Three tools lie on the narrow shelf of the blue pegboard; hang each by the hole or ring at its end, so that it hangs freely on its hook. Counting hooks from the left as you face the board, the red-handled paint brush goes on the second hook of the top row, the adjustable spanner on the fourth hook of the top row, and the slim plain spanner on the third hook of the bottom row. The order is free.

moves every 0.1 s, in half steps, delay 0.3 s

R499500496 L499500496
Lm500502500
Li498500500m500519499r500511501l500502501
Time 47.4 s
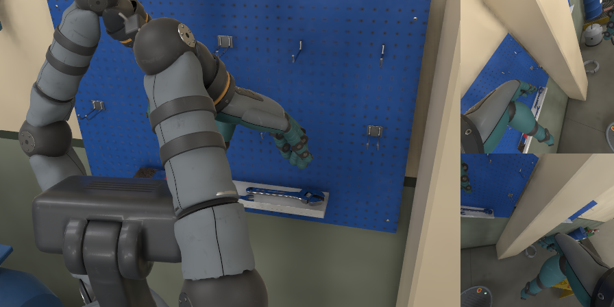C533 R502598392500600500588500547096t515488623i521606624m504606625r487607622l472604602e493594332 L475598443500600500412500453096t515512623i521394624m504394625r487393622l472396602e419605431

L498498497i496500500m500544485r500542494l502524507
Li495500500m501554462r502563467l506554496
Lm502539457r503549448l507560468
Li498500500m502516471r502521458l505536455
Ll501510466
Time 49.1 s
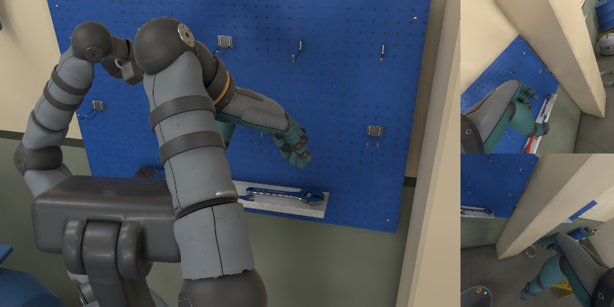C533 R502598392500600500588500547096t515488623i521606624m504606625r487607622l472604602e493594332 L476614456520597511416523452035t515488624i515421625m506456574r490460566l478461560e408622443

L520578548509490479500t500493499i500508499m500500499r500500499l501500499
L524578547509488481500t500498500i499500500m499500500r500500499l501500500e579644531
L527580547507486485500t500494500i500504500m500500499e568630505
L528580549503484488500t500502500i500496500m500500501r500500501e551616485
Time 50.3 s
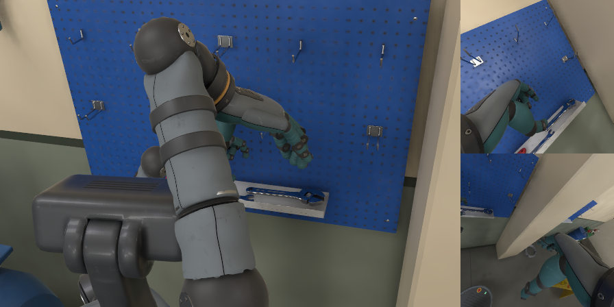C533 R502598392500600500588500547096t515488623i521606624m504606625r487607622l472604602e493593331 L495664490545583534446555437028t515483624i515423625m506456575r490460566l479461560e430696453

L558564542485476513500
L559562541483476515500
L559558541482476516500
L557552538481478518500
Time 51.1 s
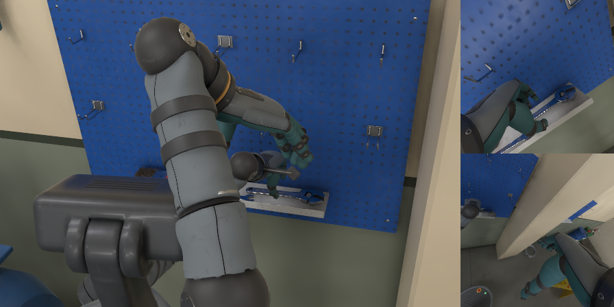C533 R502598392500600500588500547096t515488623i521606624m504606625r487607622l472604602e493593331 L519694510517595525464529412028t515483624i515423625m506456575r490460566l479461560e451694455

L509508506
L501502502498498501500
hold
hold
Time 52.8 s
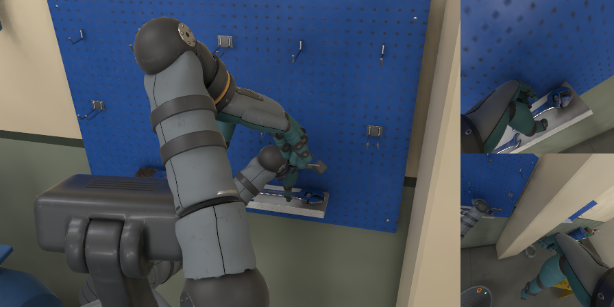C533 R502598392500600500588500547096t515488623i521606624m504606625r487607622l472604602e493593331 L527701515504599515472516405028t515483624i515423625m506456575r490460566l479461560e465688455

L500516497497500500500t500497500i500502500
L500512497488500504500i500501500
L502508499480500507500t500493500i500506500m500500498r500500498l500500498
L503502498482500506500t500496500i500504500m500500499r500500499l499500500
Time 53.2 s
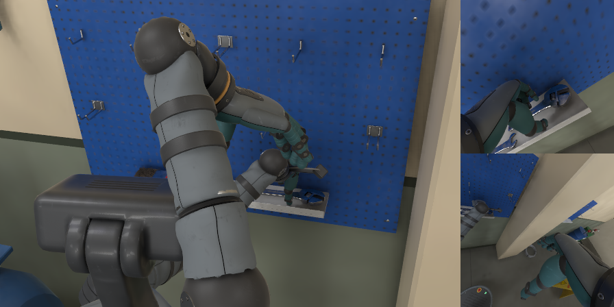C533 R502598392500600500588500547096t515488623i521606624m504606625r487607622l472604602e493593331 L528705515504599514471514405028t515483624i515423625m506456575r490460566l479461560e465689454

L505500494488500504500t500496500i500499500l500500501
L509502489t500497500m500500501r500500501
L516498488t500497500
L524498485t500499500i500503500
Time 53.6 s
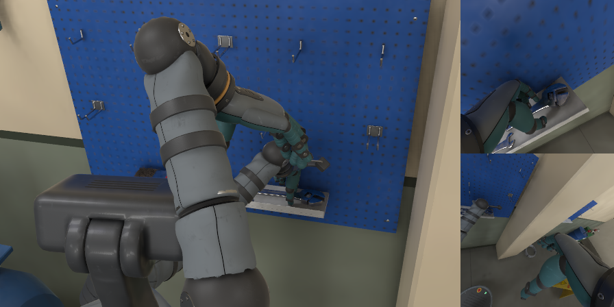C533 R502598392500600500588500547096t515488623i521606624m504606625r487607622l472604602e493593331 L528707515500600501470501404021t515477624i515426625m506456573r490460565l478461559e469684454

L532498482t500496499i500508499m500500498r500500498l500500498
L539496479t500494499i501510499m500500497r500500497l501500497
L542496477t500493499i501508499m500500497r500500497
L540498476i501506499m500500497r500500497l501499497
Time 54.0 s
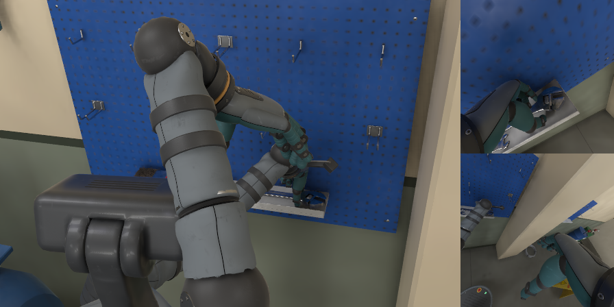C533 R502598392500600500588500547096t515488623i521606624m504606625r487607622l472604602e493593331 L533707513500600500470500404019t515474624i515425625m506457574r490460566l479461560e473683453

L534498478t500497500i500504500m500500497r500500497
L525498480t501499500i500502500m500500497r500500497l500500498
L518498480r500499498l500499498
L516498481t501497499i500503499l500499499
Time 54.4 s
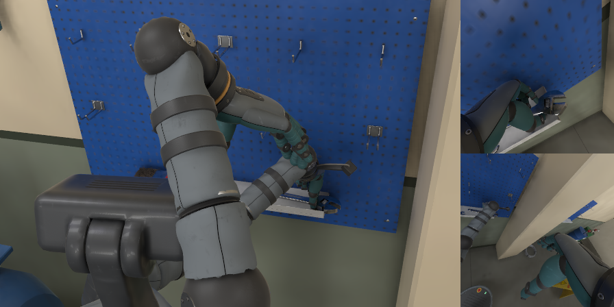C533 R502598392500600500588500547096t515488623i521606624m504606625r487607622l472604602e493593331 L542707509500600500470500404012t515471624i516431625m506457570r490460562l479460556e480679450

L515500479
L513500481
L511498485
Li501505499r500499501
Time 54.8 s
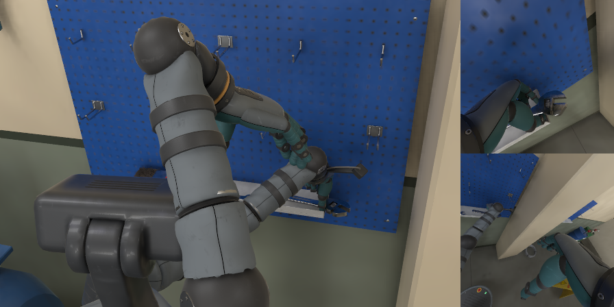C533 R502598392500600500588500547096t515488623i521606624m504606625r487607622l472604602e493593331 L547707506500600500470500404012t515471624i515431625m506457567r490459560l479459554e484677448

L498496494t500499500i500503500l500500501
L493488497m500500501
L490478497502500499500i500502500
L489466488506500498500
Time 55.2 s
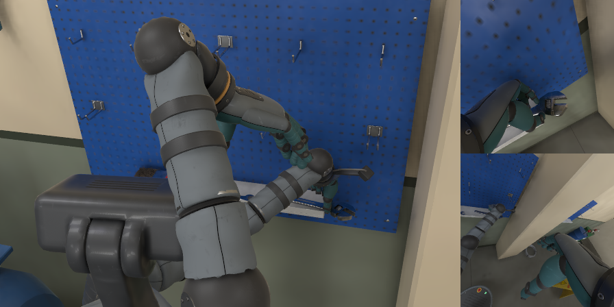C533 R502598392500600500588500547096t515488623i521606624m504606625r487607622l472604602e493593331 L549707504500600500470500405010t515469623i515432624m506457567r490459560l479459554e486677447

L488462479512500496500i500502500m500499500
L488468477512500496500t500505501i500499501m500500506r500501505l500502505
L490478480510500497500t500502500i500500501m500500506
L495488486506500498500t500504501m500500502r500500502l500500502
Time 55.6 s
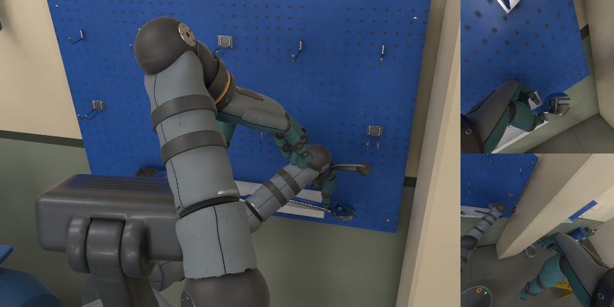C533 R502598392500600500588500547096t515488623i521606624m504606625r487607622l472604602e493593331 L548701503501600503470504405008t515468623i515433625m506457568r490458561l478459555e484678447

Lm500499502r500500501l501500501
hold
Lm500500502
hold
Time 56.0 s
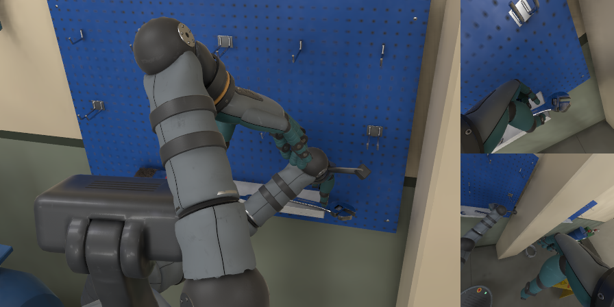C533 R502598392500600500588500547096t515488623i521606624m504606625r487607622l472604602e493593331 L547697500503599510471511405012t515472624i515433626m506457572r490459565l478461559e482682448

L498498497
hold
L499498498
hold
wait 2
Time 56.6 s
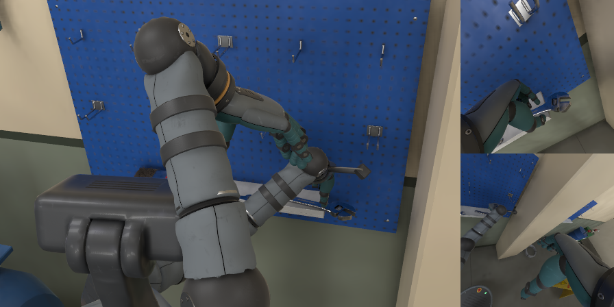C533 R502598392500600500588500547096t515488623i521606624m504606625r487607622l472604602e493593331 L547697500503599510470510405013t515473624i515433626m506457574r490459566l479461560e482682448

hold
Li500499500
Lt500507501i500491501m499500506
Lt500518502i502480502m498492527
Lt500531500i506470500m498466546
Lt501527498i507473498m500444540
Lt501517498i506484498m500453520
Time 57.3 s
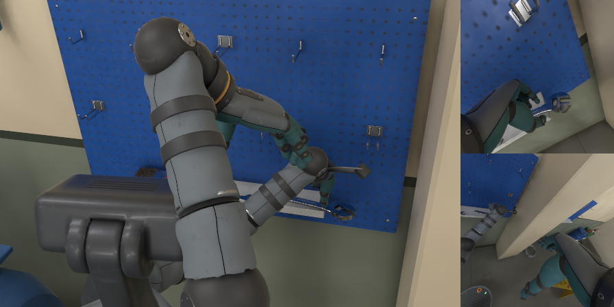C533 R502598392500600500588500547096t515488623i521606624m504606625r487607622l472604602e493593331 L547697500503599510470510405020t515477625i516428626m506457579r490459566l479461560e482682448

Lt500511498i503492498m502475504
Lm502487500
hold
hold
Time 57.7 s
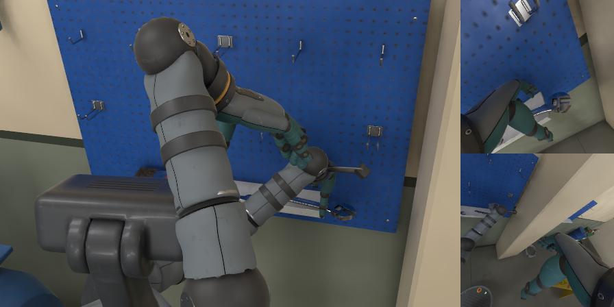C533 R502598392500600500588500547096t515488623i521606624m504606625r487607622l472604602e493593331 L547697500503599510470510405093t515508624i523397625m505403626r490459566l479461560e482682448

L494496492499496496500t500493501i500503501m500503499
L493494487496490491500t500487501i500509501m500510499
L492494481492484486500t500485501i500511501m500511500
L488494477489480481500t500487500i500512500m500513500
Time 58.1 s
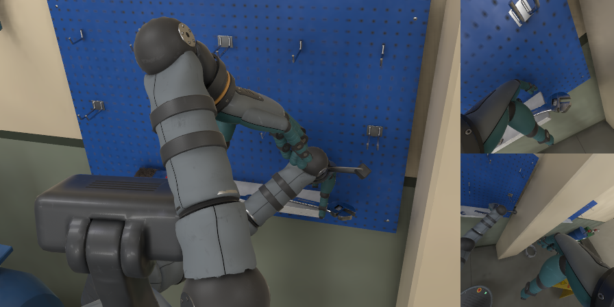C533 R502598392500600500588500547096t515488623i521606624m504606625r487607622l472604602e493593331 L547697500504599510471510405096t515512623i524394624m507394626r490459566l479461560e482682448

L487492475489476478500t500487500i500511500m500513500
L490492475488476477500t500486500i500511500m500512500
L490494475486476478500t500486500i500511500m500512500
L488496477486476478500i500511500m500512500
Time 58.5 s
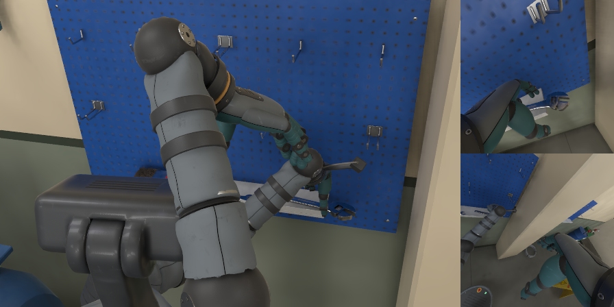C533 R502598392500600500588500547096t515488623i521606624m504606625r487607622l472604602e493593331 L545696496515599505485507401070t515494624i524409626m507409625r490459566l479461560e481685447

L489498478488476479500t500498500i500511500m500507500
L490500480488476479500t500499500i500505500m500505500
L490500480486476478500m500501500
L490502480486476478500t500494499i500502499m500503499r500500499l500499498
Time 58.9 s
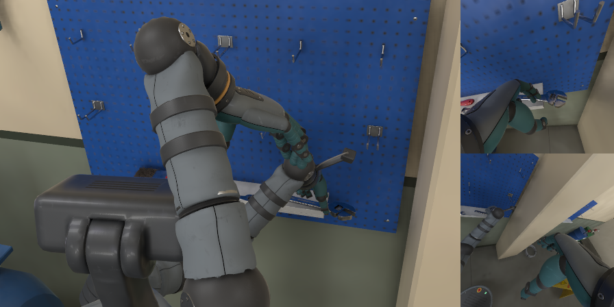C533 R502598392500600500588500547096t515488623i521606624m504606625r487607622l472604602e493593331 L544695492531595500502500400042t515480624i524422626m507423625r490459566l479461560e480690445

L492502481486478478500t500501500i500502500m500501500r499500500l500499500
L492504481485478479500t500497500i500504500m500502500l500500499
L493504483485476479500t500501500i500500501m500500501l500501501
L494506485486476478500i500499500
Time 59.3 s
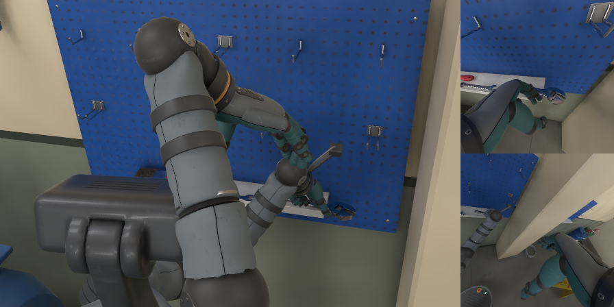C533 R502598392500600500588500547096t515488623i521606624m504606625r487607622l472604602e493593331 L543695488549587498522486403033t515477624i523428625m506428625r490459565l479461559e479694442

L494508485486478478500t500501500r500500501
L495508486486478478500
L496508488485476479500e500516483
L496508488485476479500e493514490
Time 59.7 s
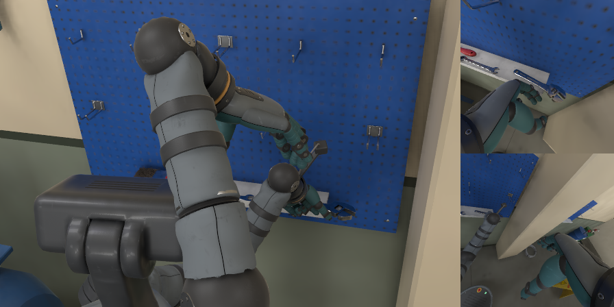C533 R502598392500600500588500547096t515488623i521606624m504606625r487607622l472604602e493593331 L542696485564577499535471411034t515477624i524429626m506428626r490460566l479461560e480699437

L496510491486478478500e486516495
L496510491486478478500e484516495
L497510492486476478500e484514495
L497512492486476478500e485514493
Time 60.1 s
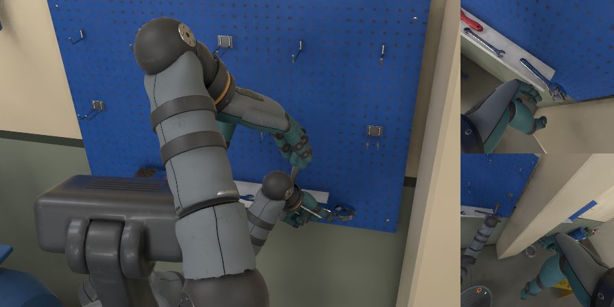C533 R502598392500600500588500547096t515488623i521606624m504606625r487607622l472604602e493593332 L542698483576565504543454422034t515478624i524428626m507428626r490460566l479461560e479703433

L500512493486478478500e486516495
L501512494486478478500e485514496
L499512496486478478500e485512496
L500512497485478476500e484512495
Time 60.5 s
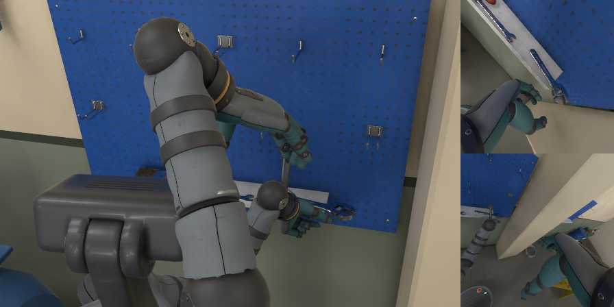C533 R502598392500600500588500547096t515488623i521606624m504606625r487607622l472604602e493593331 L542700482585552512547439436034t515478624i524428626m507428626r490460566l479461560e475707432

L502512499485478476500e488512494
L502512499486478478500e494512485
L503512498486476478500e502512476
L504512499486476478500
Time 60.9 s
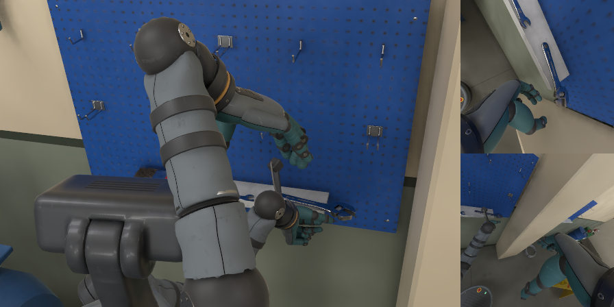C533 R502598392500600500588500547096t515488623i521606624m504606625r487607622l472604602e493593332 L542703482589540521545426450034t515478624i524428626m507428626r490460566l479461560e471711430

L506510501486478478500
L505510504488478477500
L504510505488476477500
L504510505486476478500
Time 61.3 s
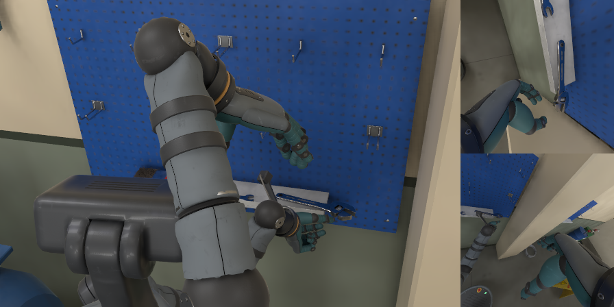C533 R502598392500600500588500547096t515488623i521606624m504606625r487607622l472604602e493593332 L544705484590525536537413468034t515478624i524428626m507428626r490460566l479461560e471714426

L506510505488476477500
L507508507488476477500
L507506507489476478500e512498482
L509504509489476478500e507498490
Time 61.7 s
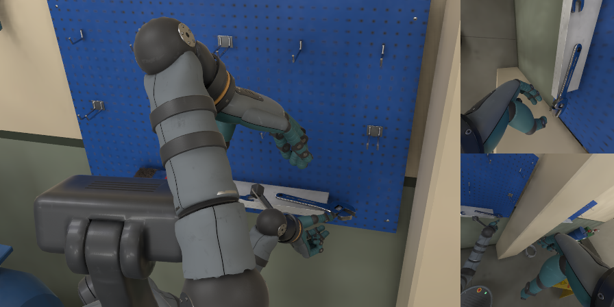C533 R502598392500600500588500547096t515488623i521606624m504606625r487607622l472604602e493593332 L545707486586513550525405483034t515478624i524428626m507428626r490460566l479461560e473715419

L509504509489476478500e517496483
L509502509490478480500e533488467
L506502505494484485500e533486464
L503500500496490491500e524488475
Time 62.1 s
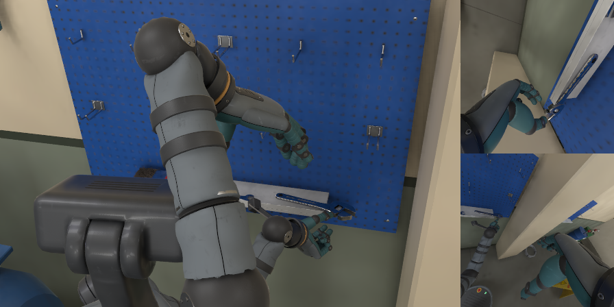C533 R502598392500600500588500547096t515488623i521606624m504606625r487607622l472604602e493593332 L546709489576504564510401495034t515478624i524428626m507428626r490460566l479461560e475715415

L499500498
hold
hold
hold
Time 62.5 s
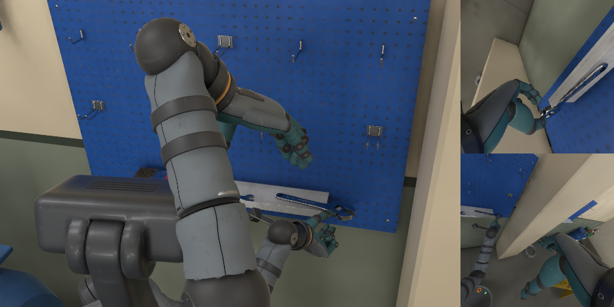C533 R502598392500600500588500547096t515488623i521606624m504606625r487607622l472604602e493593332 L548709491569500572500400500034t515478624i524428626m507428626r490460566l479461560e481713408

hold
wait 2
L505498506
L510498517
L515498524
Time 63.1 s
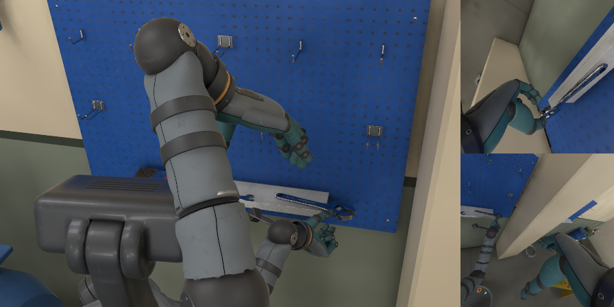C533 R502598392500600500588500547096t515488623i521606624m504606625r487607622l472604602e493593332 L547709491569500572500400500034t515478624i524428626m507428626r490460566l479461560e481713408

L516498525
L510498525500498500500
L505498521
L505498516
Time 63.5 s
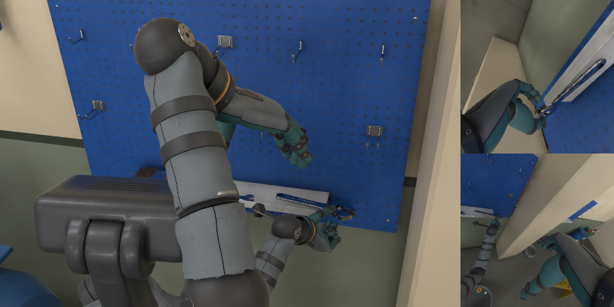C533 R502598392500600500588500547096t515488623i521606624m504606625r487607622l472604602e493593332 L550709496569500572500400500034t515478624i524428626m507428626r490460566l479461560e483711411

L504498512
L501498504
hold
hold
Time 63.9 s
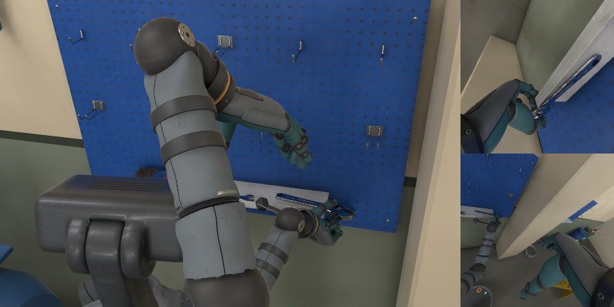C533 R502598392500600500588500547096t515488623i521606624m504606625r487607622l472604602e493593332 L552709501569500573500400500034t515478624i524428626m507428626r490460566l479461560e485709416

Lt500496500i500505500m500506500
hold
Lt500496501i500506500m500506500
Lt500497501i500506500m500506500
Lt500496500i500506500m500506500
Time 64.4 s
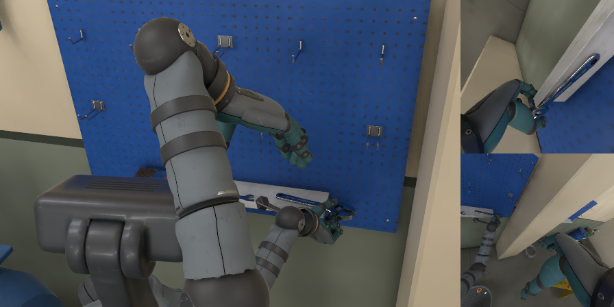C533 R502598392500600500588500547096t515488623i521606624m504606625r487607622l472604602e493593332 L552709501569500573500400500032t515477624i524430626m506430626r490460566l479461560e485708416

Lt500494500i500506500m500506500
Lt500494500i500506500m500506500
Lt500494499i500501499m500501499
Lt500494500
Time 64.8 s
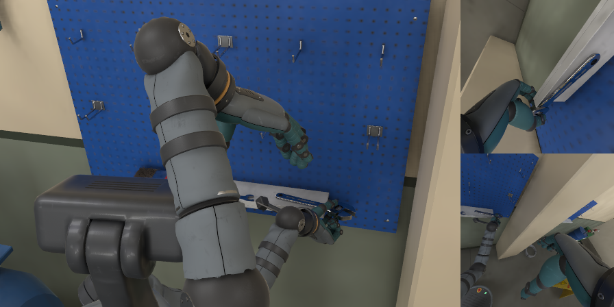C533 R502598392500600500588500547096t515488623i521606624m504606625r487607622l472604602e493593332 L552709501569500573500400500019t515472625i524438626m507438626r490460566l479461560e485708416

Lt500493498i499505499m499506498r500500499
Lt501484494i498512497m499512495r500500497l500499498
Lt502475489i497517494m499517492l501500497
Lt503473488i497516494m499516492r500500497l501499497
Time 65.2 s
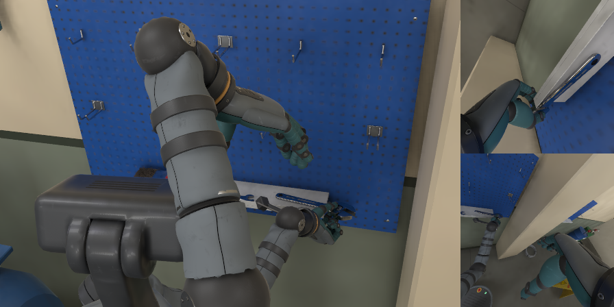C533 R502598392500600500588500547096t515488623i521606624m504606625r487607622l472604602e493593332 L552710501569500573500400500012t515466625i524439625m507439626r490460566l479461560e485708416

Lr500500497l501499497
Lr500500497
Lr500500497l500500498
Lr500499497l500500498
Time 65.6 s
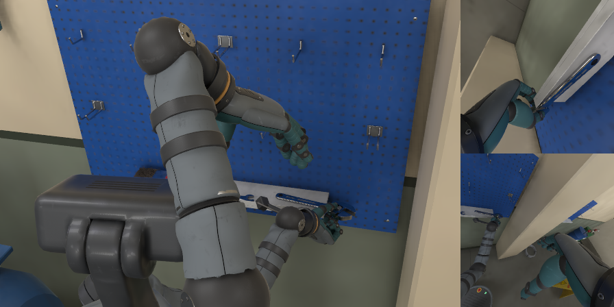C533 R502598392500600500588500547096t515488623i521606624m504606625r487607622l472604602e493593332 L552710501569500573500400500008t515465624i523442626m507442626r490460563l479461557e485708416

hold
L502494496r500499497l500499498
L510490493
L515488489e517486493
L515484487r500499499l500499499e520484490
